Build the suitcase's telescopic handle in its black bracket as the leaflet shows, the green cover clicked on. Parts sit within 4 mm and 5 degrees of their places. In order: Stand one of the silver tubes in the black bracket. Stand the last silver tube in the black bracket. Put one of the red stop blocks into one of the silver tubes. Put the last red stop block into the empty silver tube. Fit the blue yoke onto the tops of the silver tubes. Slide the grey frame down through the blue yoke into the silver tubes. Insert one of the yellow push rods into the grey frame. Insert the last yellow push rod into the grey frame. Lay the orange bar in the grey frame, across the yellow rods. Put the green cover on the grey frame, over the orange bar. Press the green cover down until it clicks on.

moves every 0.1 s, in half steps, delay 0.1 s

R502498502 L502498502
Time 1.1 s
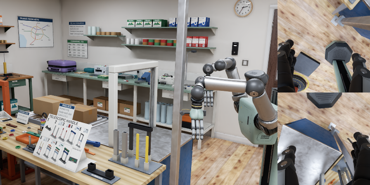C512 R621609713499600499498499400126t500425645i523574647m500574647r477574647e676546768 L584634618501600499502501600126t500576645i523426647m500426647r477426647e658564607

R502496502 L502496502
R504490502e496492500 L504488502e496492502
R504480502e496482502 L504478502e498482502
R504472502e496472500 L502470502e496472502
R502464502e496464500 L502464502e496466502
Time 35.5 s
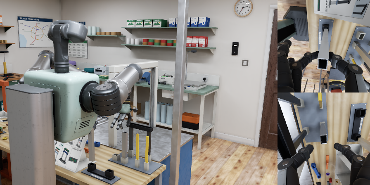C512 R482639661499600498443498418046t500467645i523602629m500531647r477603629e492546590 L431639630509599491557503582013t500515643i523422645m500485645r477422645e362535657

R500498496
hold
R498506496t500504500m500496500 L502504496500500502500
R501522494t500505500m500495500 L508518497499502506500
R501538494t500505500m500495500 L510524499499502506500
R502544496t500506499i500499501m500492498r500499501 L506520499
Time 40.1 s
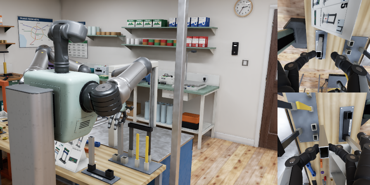C512 R475632646499600498443498418013t500484644i523579644m500515646r477580644e505536582 L425630639500600500558500582032t500525645i523398629m500476647r477398629e360527654

R475504391
R479508392e545496468
R482512402 L500498498
R481512418
R473510441
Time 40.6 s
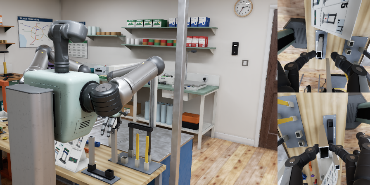C512 R468633618499600499443498418013t500484644i523578645m500515646r477578645e519535573 L425630639500600500558500582032t500525645i523397629m500476647r477398629e359527654

R471506467
R481504486
hold
hold
hold
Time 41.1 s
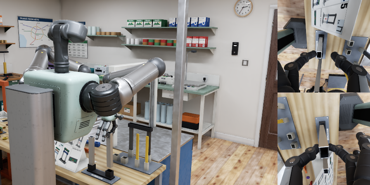C512 R462635610499600498443498418013t500484644i523578645m500515646r477578645e520536573 L425630639500600500558500582032t500525645i523397629m500476647r477398629e359527654

hold
hold
hold
R500498500
hold
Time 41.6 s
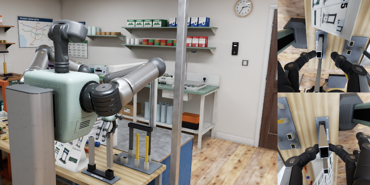C512 R463635610498600498443497418013t500484644i523578645m500515646r477578645e520536573 L425630639500600500558500582032t500525645i523397629m500476647r477398629e359527654

hold
hold
hold
hold
R500512496498500502500
R502526496
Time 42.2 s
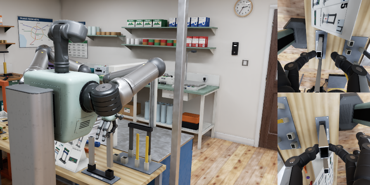C512 R463636610498600498443497418013t500484644i523578645m500515646r477578645e519536573 L425630639500600500558500582032t500525645i523397629m500476647r477398629e359527654

R502526496498500502500
R502518496
R500514496
R498516496
R500522496
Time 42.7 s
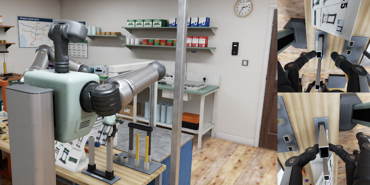C512 R463642610497600496443495418013t500484644i523578645m500515646r477578645e520541574 L425630639500600500558500582032t500525645i523397629m500476647r477398629e359527654

R500526498
R500524498
R500522498
R500516496
R500508496
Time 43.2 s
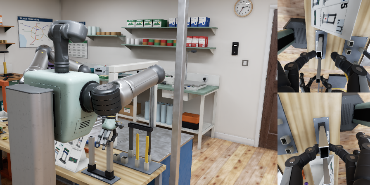C512 R463649610497600496443495418013t500484644i523578645m500515646r477578645e520545576 L425630639500600500558500582032t500525645i523397629m500476647r477398629e359527654

R500502496
hold
hold
hold
R500500498t500515494m500476489 L500488496
Rt500501500m500499500 L500476496
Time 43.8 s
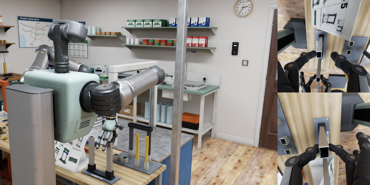C512 R463650610497600496443495418013t500484644i523578645m500515646r477578645e520546576 L425629639500600500558500582032t500525645i523397629m500476647r477398629e359527654

Rt500499500m500501500 L500474496
L500478496
R500488496t500499499
R502474498m500500499e501478494
R502458500t500495500i500502499m500504500r500502499 L500498498
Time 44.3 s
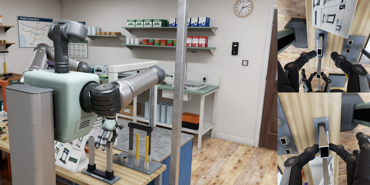C512 R463648610497600496443495418018t500482644i523578645m500517646r477578645e520546576 L425625639500600500558500582032t500525645i523397629m500476647r477398629e358525652

R502450498t500492501i500513493m500507500r500513493
R502446498i500514492r500514492
R504442500502500498500t500496501i500514492r500514492
R504434502i500512491r500513491
R504424502504500496500i500511492r500511492e490436479
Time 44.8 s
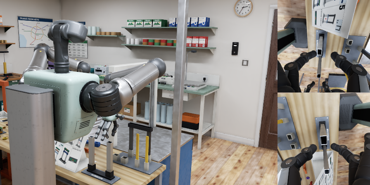C512 R464634611498600497443497418031t500475645i523593637m500524646r477593637e520537573 L425625639500600500558500582032t500525645i523397629m500476647r477398629e358525652

R502426502i500505496e482426476
R502436500502500498500r500504496e484442479
R502448500502500498500i500504496r500503497e493466483
R502464498r500504497
R504480498i500503497r500503498
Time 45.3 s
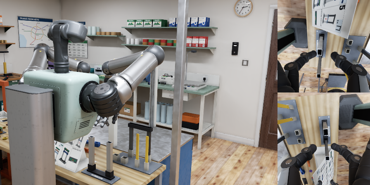C512 R464617612500600500443500418032t500475645i523600632m500524646r477599632e517522567 L425625639500600500558500582032t500525645i523397629m500476647r477398629e358525652

Rr500503497
hold
hold
Rr500503497
Ri500504496
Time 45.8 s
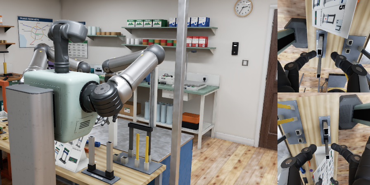C512 R464615612500600500443500418032t500475645i523599632m500524646r477600632e517520566 L425625639500600500558500582032t500525645i523397629m500476647r477398629e358525652

B501503500
B502510500
B503518500
B505524500
B506531500
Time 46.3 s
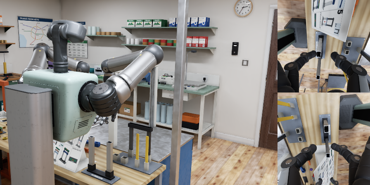C512 R461615615500600500443500418032t500475645i523599632m500524646r477600631e515520569 L422624642500600500558500582032t500525645i523397629m500476647r477398629e355525655

L496500502 B507538500
B509544500
B510548500
B510552500
B511557499
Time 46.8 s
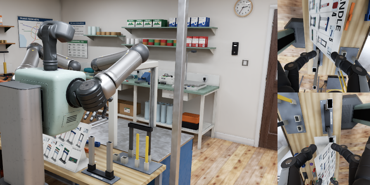C512 R445616632500600500443500418032t500475645i523599632m500524646r477600631e500520584 L406625659500600500558500582032t500525645i523397629m500476647r477398629e340525671

R496498498 B512560499
B513564500
B513566500
B513566500
B513566500
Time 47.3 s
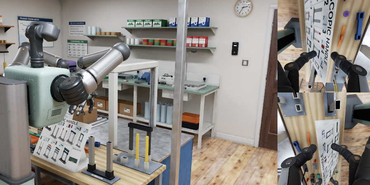C512 R420616658500600500442500418032t500475645i523599632m500524646r477600631e476520609 L381625685500600500558500581032t500525645i523397629m500476647r477398629e317525696

B513565500
B513565500
B512562500
B512561500
B511557500
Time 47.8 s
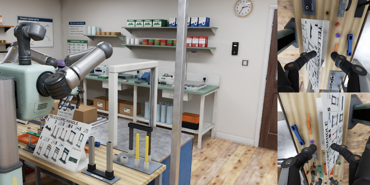C512 R395615684500600500442500418032t500475645i523599632m500524646r477600631e450520635 L356625711500600500558500581032t500525645i523397629m500476647r477398629e291525722

B510553500
B509548500
B508542500
B508537500
B506530500
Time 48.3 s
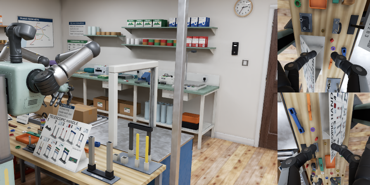C512 R376615703500600500442500418032t500475645i523599632m500524646r477600631e431520655 L337625730500600500558500581032t500525645i523397629m500476647r477398629e271525742

B505524500
B503517500
B502510500
hold
hold
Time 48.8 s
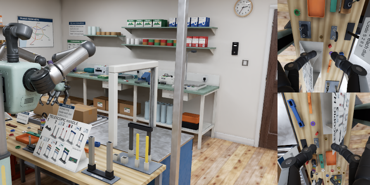C512 R369616711500600500442500418032t500475645i523599632m500524646r477600631e422520664 L330625737500600500558500581032t500525645i523397629m500476647r477398629e263525751

hold
hold
hold
R508504519500504500500t500499500 L500506522500504500500m500501500
R525512538500510500500m500501500 L504514547500510500500
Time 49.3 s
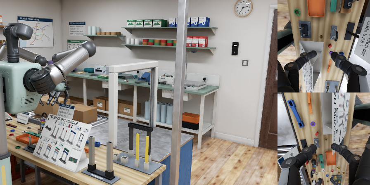C512 R369616711500600500442500418032t500475645i523599632m500524646r477600631e422520664 L330625738500600500558500581032t500525645i523397629m500476647r477398629e263525751

R542528550500514500500 L502528568500516500500t500491497i500502502m500515495r500502502
R552544555500518502500 L493540582500520500500t500499500i500500501m500502500r500499500
R556556555500522502500 L483546587500524500500t500497500m500505499
R554566549500526500500 L472544588502526500500t500501501m500495502
R541576540500526500500 L466536589502528500500e485534509
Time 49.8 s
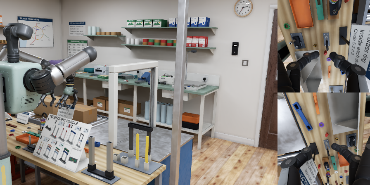C512 R382627725499600499429498429033t500474645i523599632m500525646r477600631e423528668 L328635759499600499572501569022t500522644i523398630m500482646r477398630e261532753

R525584534502526500500 L464530589502528500500i500499499e487534509
R506590527502528500500 L464528593502528500500e495534510
R484590519500528500500 L468526594500530500500i500498498e505532510
R461588511500528500500 L470530594500530502500e517540513
R446582503502528500500 L474538594502530502500e525542514
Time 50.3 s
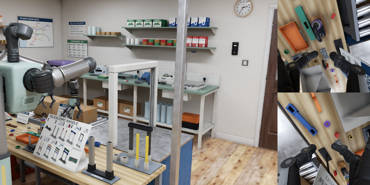C512 R384651734498600498413498450034t500474645i523599632m500525646r477600631e421545676 L318644785499600498588502548026t500522644i523399631m500479646r477398630e258540756

R432576498502526502500 L481552585502530500500e533546515
R428570496500524502500 L488566573502530500500e545554516
R434562494500522500500 L498580552502528500500e549564514
R440560493500518500500 L507592537502526500500e551570512
R458548496502512502500 L512588519502520500500
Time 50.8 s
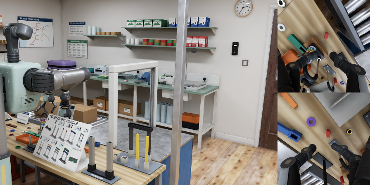C512 R366671734498600499404497471034t500474645i523599632m500525646r477600631e410562684 L314662805497600498597503523026t500522644i523399631m500479646r477398630e267554759

R474536498502508502500 L514578505502516500500
R492516497 L510554499502512500500
R496504496500502500500 L506534497502508500500
L503516494
L500502496
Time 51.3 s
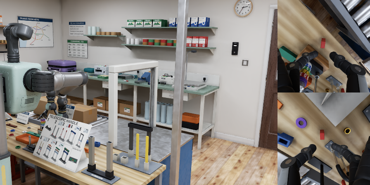C512 R362678734497600499403497477034t500474645i523599632m500525646r477600631e406569686 L317679807497600499599503510026t500522644i523399631m500479646r477398630e276566760

hold
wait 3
L500496496
hold
hold
R502520496500504500500t500502500i500503497m500499500r500502498 L496520496500502500500
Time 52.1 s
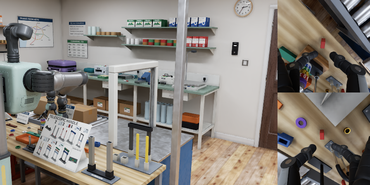C512 R362678734497600499403497477034t500474645i523599632m500525646r477600631e406569686 L317679807497600499599503511026t500522644i523399631m500479646r477398630e276566760

R504544494500508500500t500501500 L494544496500504500500e514544497
R503556494500508500500t500512496i500502498m500483494r500501499 L494558496500504500500
R502556496500508500500t500502500i500504496m500499500r500503497 L494556496502504500500
R500548496t500501500i500504496m500499500 L496548496
R500536496502502500500t500514495i500502498m500482493r500501499 L498534496
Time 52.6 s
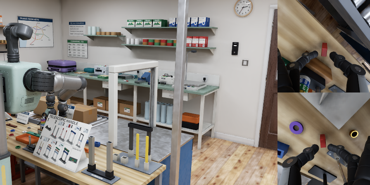C512 R362691734497600498402497483021t500479644i523598633m500518645r477599632e404577686 L315692807496600500600504507026t500522644i523399631m500479646r477398630e278574759

R498518496t500499501i500504496m500502502r500504496 L500518496
Ri500504496m500504502r500504496
Rt500493502i500504497m500511504r500504496
Rm500505501
Rt500501500i500505496m500499500 Li500498498m500501500
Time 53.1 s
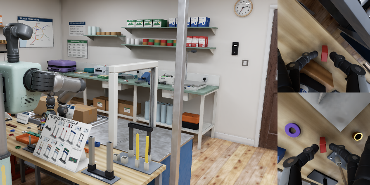C512 R362694734497600499401497483024t500478645i523599633m500521647r477599633e402581686 L315696807497600500600503507026t500522644i523399631m500479646r477398630e280578759

R502498496t500504500m500495500 L500496496t500496500m500505500
R502500496 L503496494
R502500496t500504500m500495500 Lm500505500
Rt500504500m500495500 Lt500496500m500505500
Rt500500501m500499500
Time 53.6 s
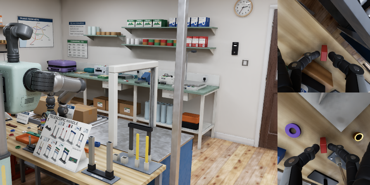C512 R362694733497600499401497483016t500482645i523601630m500516647r477598633e403581686 L315695806497600500600503507017t500519644i523400631m500484647r477398630e280578759

Rt500511496i500499500m500483493r500503497 Lt500496501
Rt500501500i500501499m500498500r500505496 Lt500498499i500498498m500506498
R500496496t500504498m500495498r500504496 L500496496t500486494i500501500m500524488r500501501
R500486496t500514494i500501499m500480490r500502498e498488504 L500486496t500476487i500503503m500537476r500505504
R502474498t500524488i500497502m500466479r500497502 L498474498t500476487i500506504m500535477r500508506
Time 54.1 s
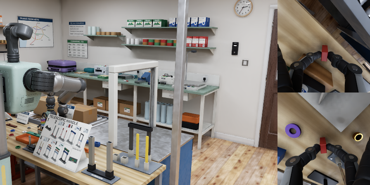C512 R362694733497600499401497483010t500484644i523600632m500512646r477599632e403581686 L315695806497600500600503507009t500516644i523402633m500489646r477399631e280578759

R508462497t500524488i500494505m500466479r500495504 L500466502t500477489i500506504m500532480r500507506
R517450491i500494505r500495504 L499460508t500479489i500506504m500531481r500506505
R531432489500496500500t500522489i500496503m500467480r500497502 L501442514t500479490i500507504m500532481r500507504
R544420484500490500500t500520490i500497502m500469482r500498501 L502420518i500507504
R554416481500486500500i500497502r500498501 L503404514i500507504r500503502
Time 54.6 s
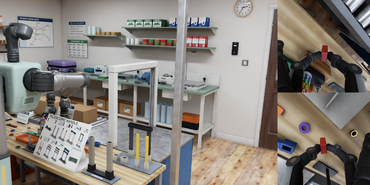C512 R367680732497600500402497481007t500486644i523592638m500511645r477590639e409572684 L315684809497600500600503507008t500515644i523411639m500490645r477410639e277572760

R562414475500482500500t500519491m500470483r500497502e555430471 L499392506498496500500i500507504m500531481
R569420472498478500500i500498501r500495503e553430466 L499392488498492500500i500507504m500531482
R573428470498476500500i500498501m500471484e552438460 L500394472500490500500t500480490i500506503r500497498
R577434466500476500500i500497501e550442454 L504402454500488502500
R581438465500474500500t500518491i500496502r500497501e551448448 L509410439498488502500
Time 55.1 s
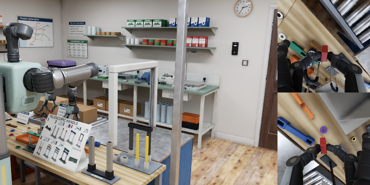C512 R385659725497600499407497463007t500486644i523588641m500511645r477585642e425554675 L316656808497600500599503513008t500515643i523421645m500490645r477414642e270556760

R587442463500474500500i500495503 L514418425500486500500e471456491
R586450461498474500500i500494503m500472484r500497501 L519430417500486500500e477450488
R588454459498474500500r500496502 L522440410498486500500e489446487
R590456457500474500500 L526446404498486502500e493452487
R590460457500474500500i500498501m500471484r500496502 L530454404498486502500e503458490
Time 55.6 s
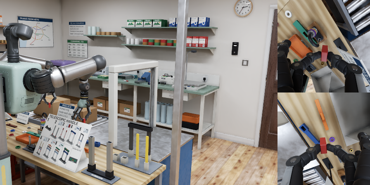C512 R408645715497600498419496441007t500486644i523580644m500511645r477581644e438540659 L321636787497600500596503526008t500515643i523421645m500490645r477414642e260542756

R586464459500476498500 L528462406498486500500e509466491
R550480474500486498500 L517478443498490500500
R517492489 L506492478
hold
hold
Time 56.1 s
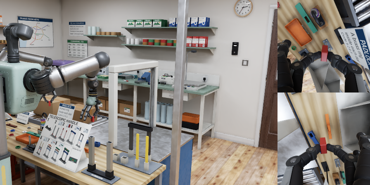C512 R423639708498600498428497430007t500486644i523579645m500511645r477578645e445535646 L326629771497600499594503534008t500515643i523422645m500490645r477414642e260535754

hold
hold
R538484477500490500500 L516484455500494500500e514482497
R576470458500480500500 L531472414500486500500e525464492
R585464449502480502500 L539468397500484500500e531468493
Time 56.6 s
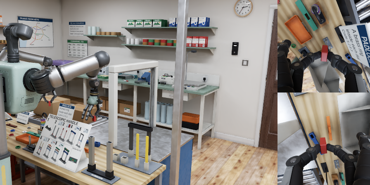C512 R428637706498600497432497427007t500486644i523579645m500511645r477578645e445534644 L328628766497600498593503537008t500515643i523422645m500490645r477414642e260534754

R575464450500484500500 L539472395500484502500e539476495
R549464464500488500500 L541476397500484502500e551462490
R522468478500492500500 L540482403500484500500e555462489
R507480489 L540484403498482500500e559474491
L542486403498482500500e565484493
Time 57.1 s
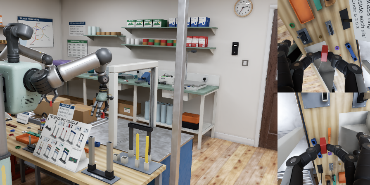C512 R442628696498600498441497419007t500486644i523579645m500511645r477578645e449528630 L339622739497600499586503551008t500515643i523422645m500490645r477414642e271524751

L546488406498484500500e571488490
L548492404498484500500e577490487
L551494402500484500500
L550496404500484500500
L550500406498484500500
